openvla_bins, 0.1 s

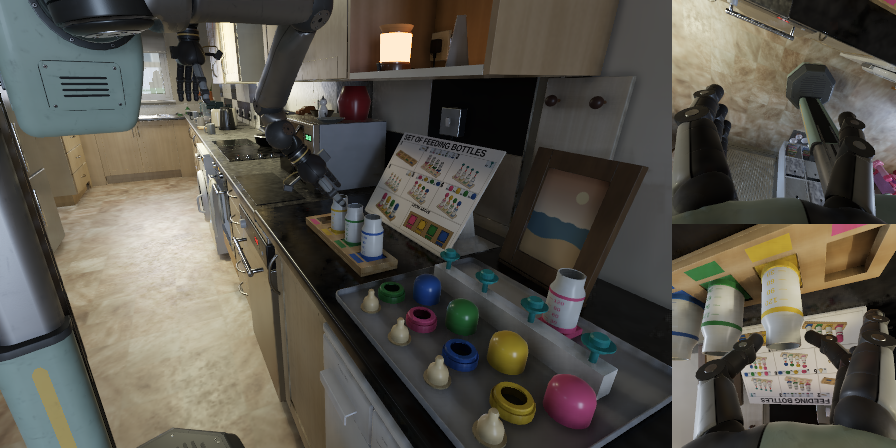R 7 -73 983, 63 66 40, -20 -36 91, 48, tips 0 -34 145, 23 90 139, 0 32 146, -23 87 140. L -411 -376 1037, 0 93 37, 63 29 -72, 126, tips 0 76 145, 23 -74 147, 0 -74 147, -23 -74 147. Base. Camera 1331, 0 -93 -37

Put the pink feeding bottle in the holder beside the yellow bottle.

128 127 128 128 128 128 105 128 128 128 128 130 126 128 128 128 128 130 127 128 128 128 128 128 128 255 128 128 128 128 128 128 128 128 128 128 128 128 128 128 128
